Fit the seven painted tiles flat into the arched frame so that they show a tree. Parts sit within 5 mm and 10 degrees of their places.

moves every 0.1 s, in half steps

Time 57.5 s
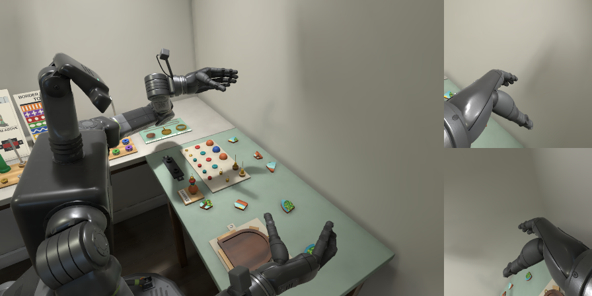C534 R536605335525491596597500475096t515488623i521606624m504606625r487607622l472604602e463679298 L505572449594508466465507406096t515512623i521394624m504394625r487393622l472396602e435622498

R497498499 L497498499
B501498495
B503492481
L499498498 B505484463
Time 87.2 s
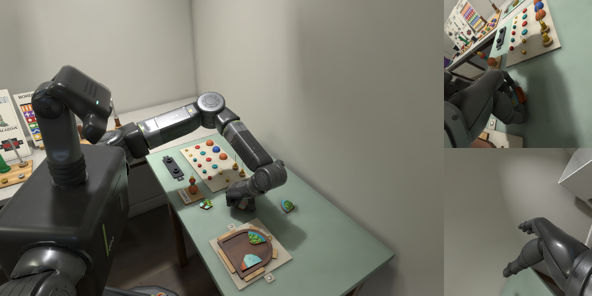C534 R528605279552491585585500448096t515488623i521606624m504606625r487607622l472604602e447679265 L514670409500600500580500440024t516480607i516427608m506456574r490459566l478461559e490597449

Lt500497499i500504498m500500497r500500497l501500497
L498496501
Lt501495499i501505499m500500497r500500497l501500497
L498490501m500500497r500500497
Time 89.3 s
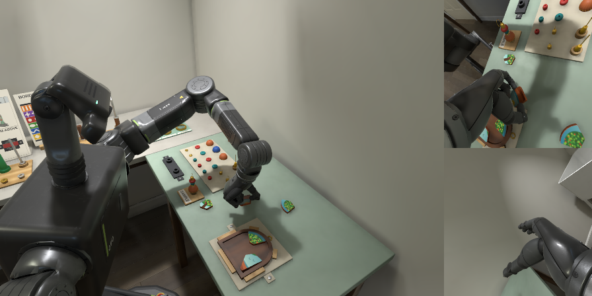C534 R528605279552491585585500448096t515488623i521606624m504606625r487607622l472604602e447679265 L517655399544590502589456486023t517479606i517428607m506455563r490457556l478458551e482585456

L497486457450430457500e455506562
L494488456442430468500e455518562
L493490454436432482500e457528559
L492490455432432493500e457536554
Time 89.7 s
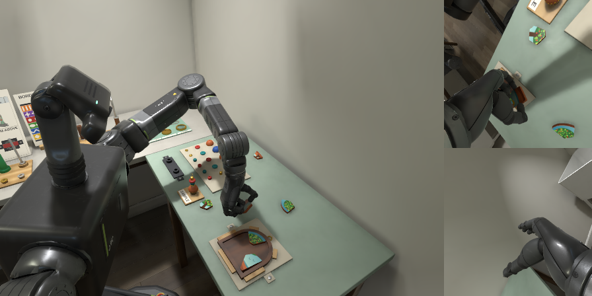C534 R528605279552491585585500448096t515488623i521606624m504606625r487607622l472604602e447679265 L517652389564577498570443544023t517479606i517428607m506455563r490457556l478458551e474588467

L490492456430432503500e462534545
L485496456432432511500
L484498459439434521500
L483500461444434532500
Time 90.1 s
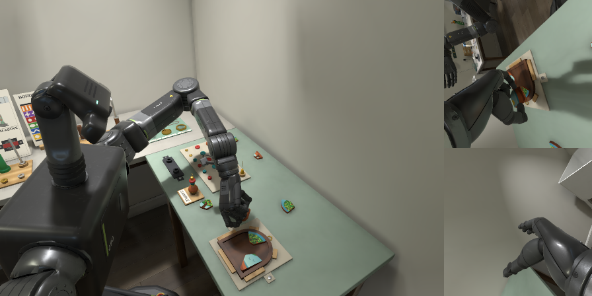C534 R528605279552491585585500448096t515488623i521606624m504606625r487607622l472604602e447679265 L515652381561579493541477588023t517479606i517428607m506455563r490457556l478458551e468594475

L484502463455438540500
L483504466464440544500
L484506468475442550500
L483510470482442553500
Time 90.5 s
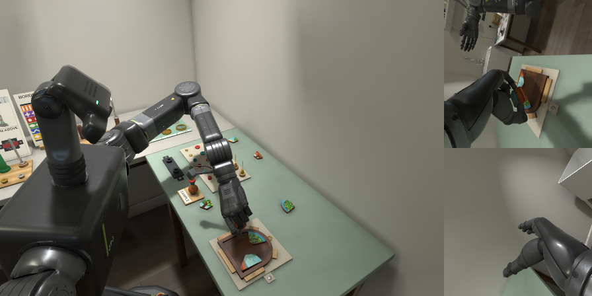C534 R528605279552491585585500448096t515488623i521606624m504606625r487607622l472604602e447679265 L511653374540592492502507600023t517479606i517428607m506455563r490457556l478458551e470597474

L482516471490442554500e534490465
L481524474499444552500
L481530478503456543500
L482534482504468531500
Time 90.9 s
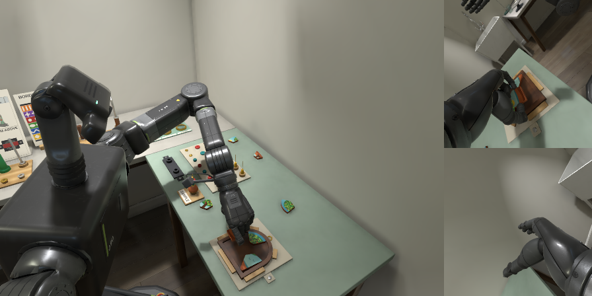C534 R528605279552491585585500448096t515488623i521606624m504606625r487607622l472604602e447679265 L507658369508600498465504594023t517479606i517428607m506455563r490457556l478458551e477595467

L487532491503482516500
L493524495501492506500
L496514500
hold
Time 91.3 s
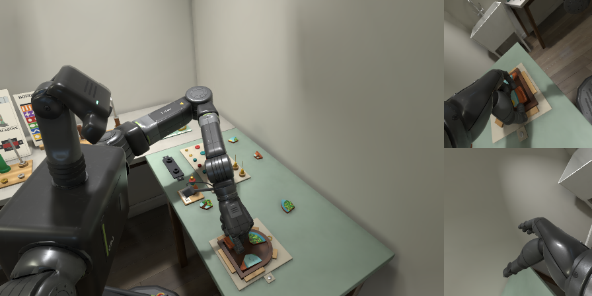C534 R528605279552491585585500448096t515488623i521606624m504606625r487607622l472604602e447679265 L505664367500600500457500590023t517479606i517428607m506455563r490457556l478458551e480598465

hold
hold
hold
L498504501
L499510503
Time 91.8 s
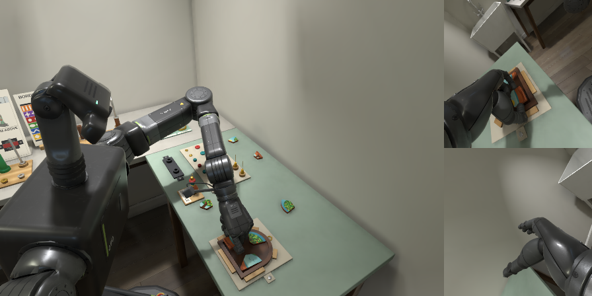C534 R528605279552491585585500448096t515488623i521606624m504606625r487607622l472604602e447679265 L505664367501600500457500590023t517479606i517428607m506455563r490457556l478458551e480598465

L499514503
L499512503
L496508502
L494502501
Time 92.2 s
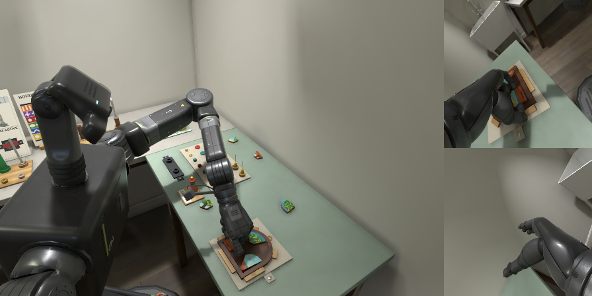C534 R528605279552491585585500448096t515488623i521606624m504606625r487607622l472604602e447679265 L505667368501600500457501590023t517479606i517428607m506455563r490457556l478458551e480600465

hold
hold
L496500502
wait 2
L496498502t500498500i500503499
L498496501t501500500i500501500
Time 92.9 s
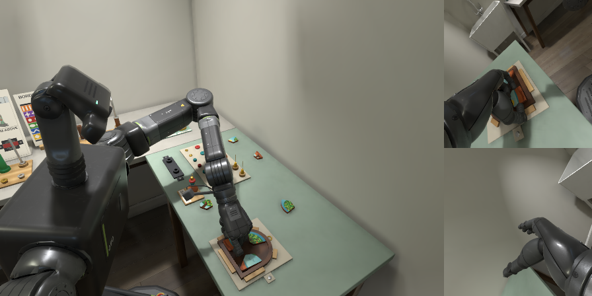C534 R528605279552491585585500448096t515488623i521606624m504606625r487607622l472604602e447679265 L505667368501600500457500590023t516479606i517428608m506455563r490457556l478458551e480600465

L498494501500500500500t500501500i500499500
L498490501t500502500i500498500
L498484501t499503500i500498500
L498478501t498503500i500498500
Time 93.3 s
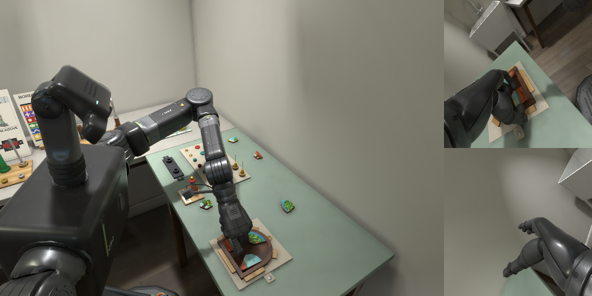C534 R528605279552491585585500448096t515488623i521606624m504606625r487607622l472604602e447679265 L504665368500600500457500590026t516481606i517426608m506455563r490457556l478458551e480599465

L499468503t500502500m500501504r500501504l500501501e494476501
L504454507499498498500m500500506l501502505
L517428525493494486500m500500506r500503504l500502504
L530412543488488470500m500500506r500501505l501501506
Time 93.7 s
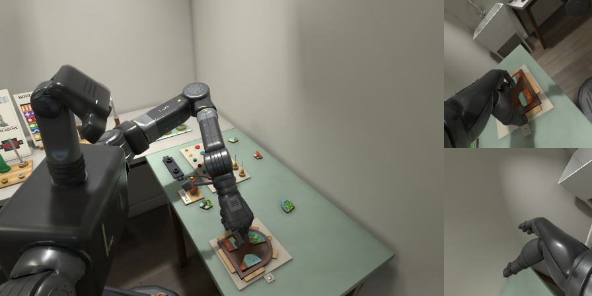C534 R528605279552491585585500448096t515488623i521606624m504606625r487607622l472604602e447679265 L506657369503600499456503590028t516483606i517424608m506455569r490459560l478460554e476594467

L539414561481482456500i499499500m500501505r500501505
L540432569479476448500r500499503l501500504
L539452572478472446500r500500502l500500502
L537466571481472447500m500500501
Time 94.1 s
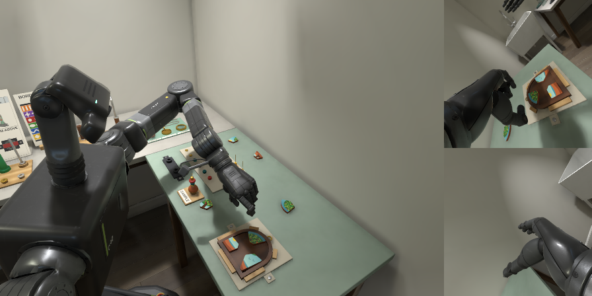C534 R528605279552491585585500448096t515488623i521606624m504606625r487607622l472604602e447679265 L515642381536593489448530580028t516483606i516423608m506457574r490460565l479461559e461598481

L537474571482470449500
L537478576483468451500
L537482580484466454500
L538486588486464458500
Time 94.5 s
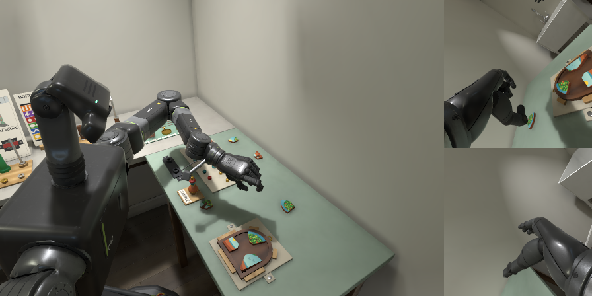C534 R528605279552491585585500448096t515488623i521606624m504606625r487607622l472604602e447679265 L524637396566574489447556564028t516483606i516423608m506456574r490460566l479461559e447610489

L540488601486458467500
L544490612483454475500e455512513
L542494622481452485500
L540500627479452493500
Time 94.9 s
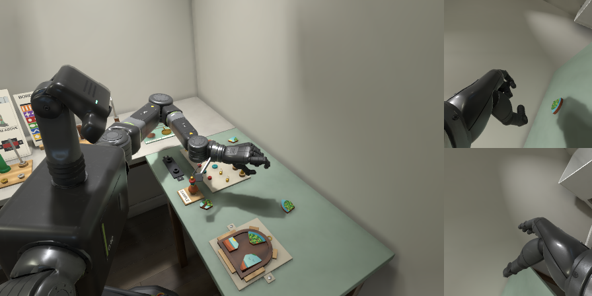C534 R528605279552491585585500448096t515488623i521606624m504606625r487607622l472604602e447679265 L533635418579561504443572540028t516483606i516423608m506456574r490460566l479461559e437614492

L534508628478452504500
L528512626477452516500
L524516622476454529500
L518518616473456540500
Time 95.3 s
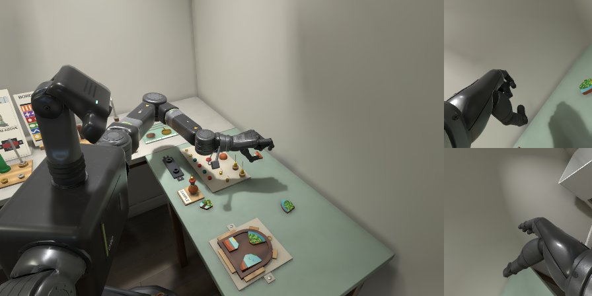C534 R528604279552491585585500448096t515488623i521606624m504606625r487607622l472604602e447679265 L538638443570570518428569508028t516483606i516423608m506456574r490460566l479461559e431613493

L515524608471458550500
L511528604469460555500
L507536597468464558500
L502542590468466558500e529488495
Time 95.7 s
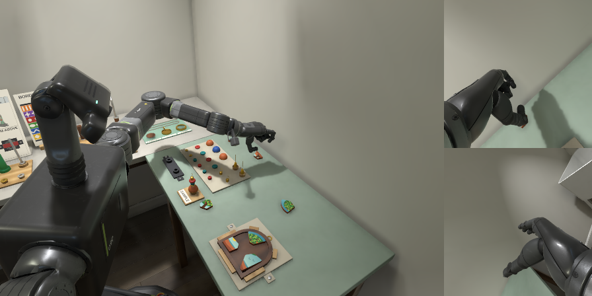C534 R528604279552491585585500448096t515488623i521606624m504606625r487607622l472604602e447679265 L540645464536592515411539475028t516483606i516423608m506456574r490460566l479461559e433611493

L499550580471470554500e537490493
L497558571474476548500e534494492
L495564554483484533500
L493562537489490519500
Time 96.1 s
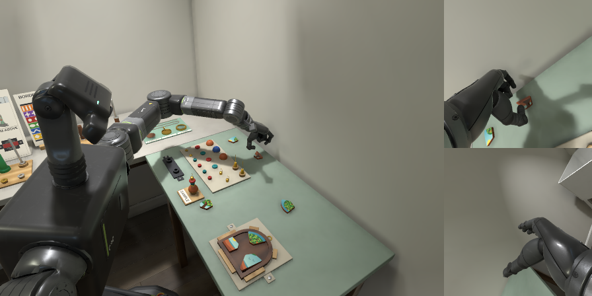C534 R528604279552491585585500448096t515488623i521606624m504606625r487607622l472604602e447679265 L538657478503600502410504456028t516483606i516423608m506456574r490460566l479461559e439610491

L494550519
L495532507
L498514501
hold
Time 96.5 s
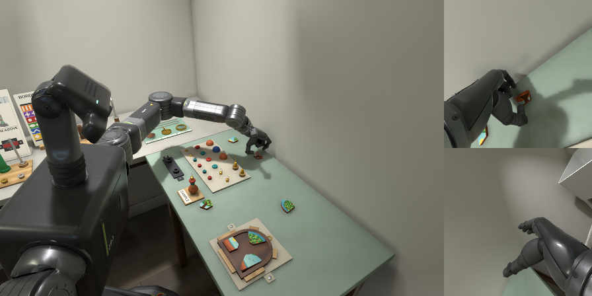C534 R528605279552491585585500448096t515488623i521606624m504606625r487607622l472604602e447679265 L538664481500600500411500454028t516483606i516423608m506456574r490460566l479461559e439612491

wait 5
L498496496
hold
hold
hold
L499512498
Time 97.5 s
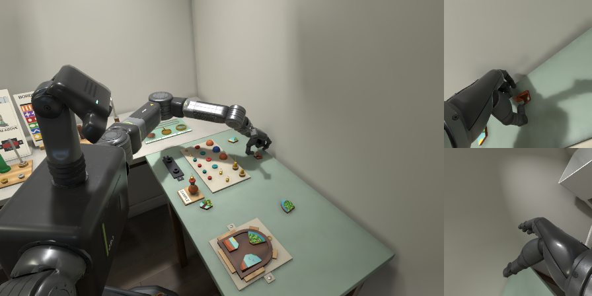C534 R528605279552491585585500448096t515488623i521606624m504606625r487607622l472604602e447679265 L538664480500600500411500454028t516483606i516423608m506456574r490460566l479461559e439612491

L499526498500502500500
L497528499
L497518499500502500500
L499508498
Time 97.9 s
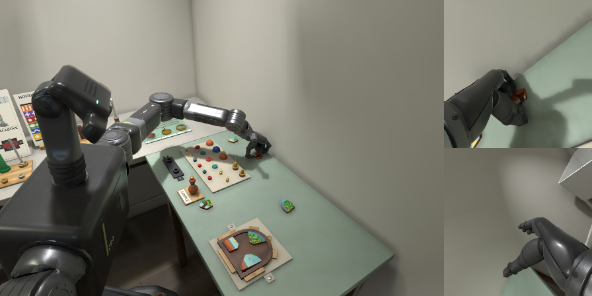C534 R528605279552491585585500448096t515488623i521606624m504606625r487607622l472604602e447679265 L538669480500600500411500455028t516483606i516423608m506456574r490460566l479461559e439613491

hold
L499498498
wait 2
Lt501495500i501505500
hold
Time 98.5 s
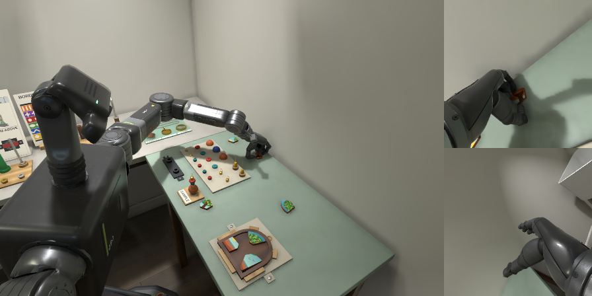C534 R528605279552491585585500448096t515488623i521606624m504606625r487607622l472604602e447679265 L538670480500600500410500455024t517480607i516426608m506456574r490460566l479461559e439613491

Lt500496500i500505500
Lt500498500i500505500
Li501505500
Lt500499500i501505500
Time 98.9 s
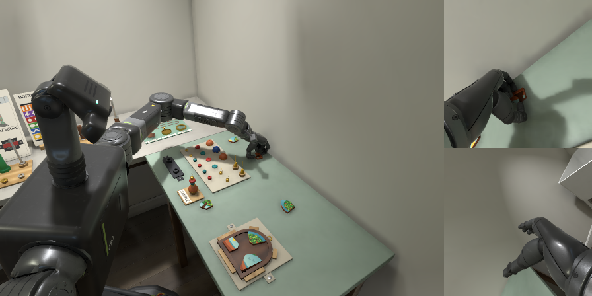C534 R528605279552491585585500448096t515488623i521606624m504606625r487607622l472604602e447679265 L538670480500600500410500455018t517477607i517432608m506456574r490460566l479461559e439613491

Lt500497500i500505500
Lt500496500i500505500
Lt500500499i500501500
Lt500498499i500502498m500500499l500500499
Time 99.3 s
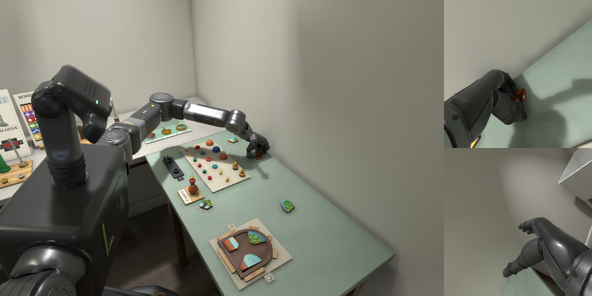C534 R528605279552491585585500448096t515488623i521606624m504606625r487607622l472604602e447679265 L538670480500600500410500455015t517476607i517435608m506456574r490460566l479461559e439613491

Lt501496498i501504497m500500497r500500497l501500497
hold
Lt500496499i501506498m500500497r500500497l501499497
L499496498m500500497r500500497l500500498
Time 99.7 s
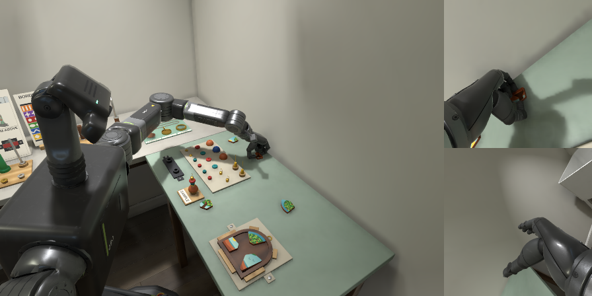C534 R528605279552491585585500448096t515488623i521606624m504606625r487607622l472604602e447679265 L538670480500600500410500455014t518474607i517434608m506456571r490460562l479460556e439613491

L499490498m500500497l500500498
L499482498m500500497r500500497l500500498
L497472499
L497466499m500500497r500499497l500499498
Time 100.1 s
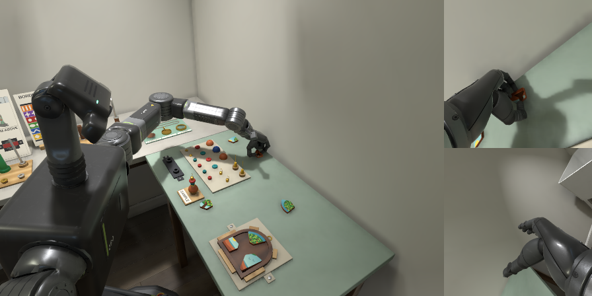C534 R528605279552491585585500448096t515488623i521606624m504606625r487607622l472604602e447679265 L538667480500600500410500456014t518474607i517434608m506456567r490460559l479460554e439612491

L497468499
Lm500500497l500499498
Lm500499498r500499499
hold
hold
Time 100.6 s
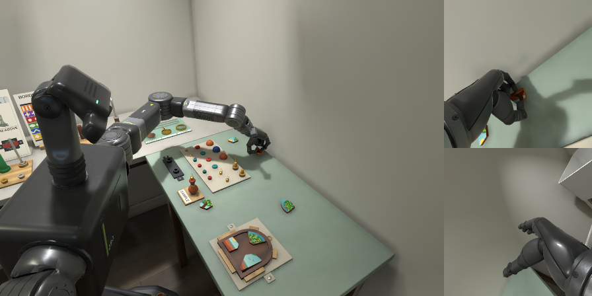C534 R528605279552491585585500448096t515488623i521606624m504606625r487607622l472604602e447679265 L538664480500600500410500455015t518474607i517434608m506455564r490459557l478459551e439612491

L498478496t499497498m500499499r499499499l500499499
L497458490502502499500
L494428470508512489500
L487414446515522481500
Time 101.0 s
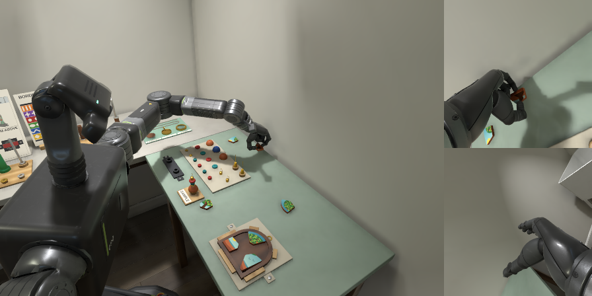C534 R528605279552491585585500448096t515488623i521606624m504606625r487607622l472604602e447679265 L537655477504600503409505460015t517474607i517434608m506455563r490458556l478458551e438611491

L480414427525534470500
L475428417532544465500
L473442408536550460500
L472452407539554461500
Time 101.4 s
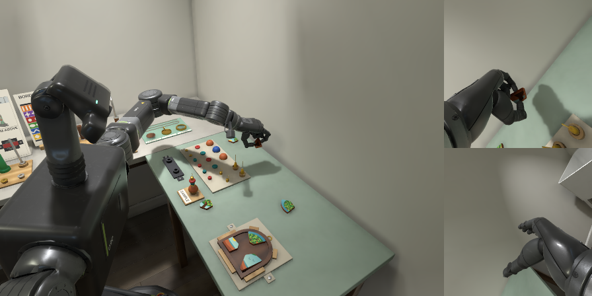C534 R528604279552491585585500448096t515488623i521606624m504606625r487607622l472604602e447679265 L534641461531593519406533492015t517474607i517434608m506455563r490458556l478458551e430610493

L474462406541556465500
L473466404541556466500
L473472400543558470500
L472476400542558473500
